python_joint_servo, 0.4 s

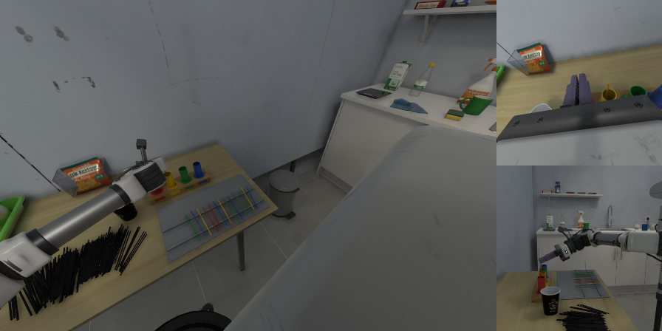R joints -52 96 90 123 149 68 97, 841 -77 175, 90 -5 -42, -6 -100 0, 3. Torso joints 518. Base. Camera 234 -56 570, 58 -50 -64, -66 -75 0
arm.servo_j([-0.913, 1.679, 1.571, 2.147, 2.602, 1.188, 1.689])
arm.gripper.move(0.003)
torso.move(0.518)
base.move(0.000, 0.000, 0.000)

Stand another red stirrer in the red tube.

arm.servo_j([-0.909, 1.646, 1.618, 2.145, 2.662, 1.181, 1.668])
arm.gripper.move(0.000)
